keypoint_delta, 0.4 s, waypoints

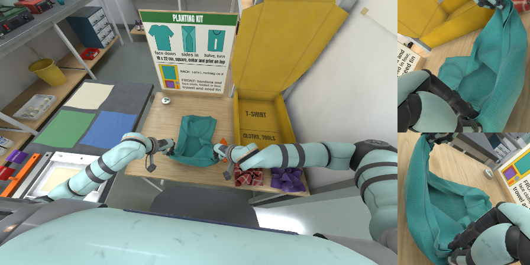R 79 566 227, -2 100 -1, -59 -1 81, 0, tips 13 32 106, 19 42 106, 3 40 105. L -129 564 250, 1 100 0, -73 0 -69, 0, tips 13 -28 106, 18 -41 105, 4 -42 105. Base. Head 7 55. Camera 1453, 0 85 53, 100 0 0

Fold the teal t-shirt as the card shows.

R503483510496500507497498507t502520492i497487494m501495498 L494484512508500507500499502t500489497i499507498m500503499 B500500500
